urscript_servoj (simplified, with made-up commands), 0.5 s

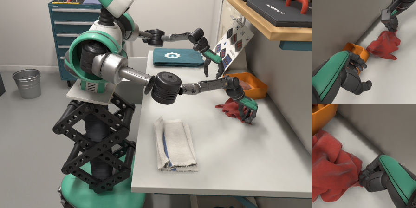R joints 84 20 -87 59 54 -50 45, 702 -77 816, 3 1 -100, 99 12 3, 0, tips 13 39 124, 19 50 125, 2 49 125, -13 46 122, -28 49 109. L joints 65 45 -52 109 48 -79 39, 560 141 928, 0 0 -100, -98 22 -1, 37, tips 15 -21 124, 21 -72 125, 4 -73 126, -13 -73 122, -28 -75 109. Torso joints 219. Base. Camera 340 -1173 1520, -5 86 -51, 100 7 2
right: servoj([1.4689, 0.3494, -1.5253, 1.0385, 0.9356, -0.8708, 0.7768])
right: rq_move(255)
right: set_thumb([0.013, 0.039, 0.124])
right: set_index([0.019, 0.050, 0.125])
right: set_middle([0.002, 0.049, 0.125])
right: set_ring([-0.013, 0.046, 0.122])
right: set_little([-0.028, 0.049, 0.109])
left: servoj([1.1338, 0.7893, -0.9066, 1.9015, 0.8348, -1.3816, 0.6735])
left: rq_move(158)
left: set_thumb([0.015, -0.021, 0.124])
left: set_index([0.021, -0.072, 0.125])
left: set_middle([0.004, -0.073, 0.126])
left: set_ring([-0.013, -0.073, 0.122])
left: set_little([-0.028, -0.075, 0.109])
set_torso([0.219])
set_base([0.000, 0.000, 0.0000])

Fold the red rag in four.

right: servoj([1.4838, 0.3842, -1.5168, 1.0974, 0.9348, -0.9045, 0.7879])
right: set_thumb([0.022, 0.081, 0.099])
right: set_index([0.018, 0.025, 0.112])
right: set_middle([0.005, 0.039, 0.119])
left: servoj([1.1348, 0.7887, -0.9066, 1.9023, 0.8345, -1.3830, 0.6742])
left: rq_move(159)
left: set_thumb([0.014, -0.021, 0.124])
left: set_index([0.022, -0.073, 0.125])
left: set_middle([0.003, -0.073, 0.126])
left: set_ring([-0.013, -0.072, 0.122])
set_base([0.000, 0.000, 0.0001])
